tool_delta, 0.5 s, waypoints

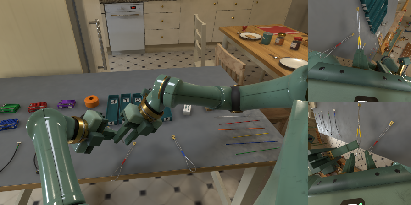R -100 435 422, -63 77 -7, 70 60 38, 30. L -128 438 444, 58 64 51, 52 -77 38, 0. Camera 556, -1 58 81, 100 2 0

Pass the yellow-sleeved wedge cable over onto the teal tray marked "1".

R500501500500501499470 L500500500
